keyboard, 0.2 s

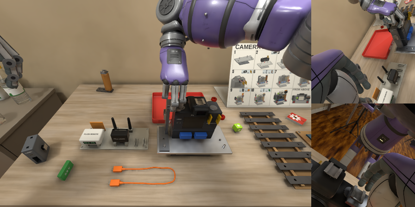R 54 232 290, -2 100 0, -2 0 -100, 42, tips 15 18 124, 24 75 125, 6 75 125, -10 40 65. L -276 120 198, 0 100 0, -64 0 -77, 14, tips 15 -32 124, 23 -61 126, 7 -62 125, -10 -40 66. Base. Head 0 40. Camera 439, 0 64 77, 100 0 0

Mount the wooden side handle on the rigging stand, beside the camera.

R> d1 r21 s5 x1
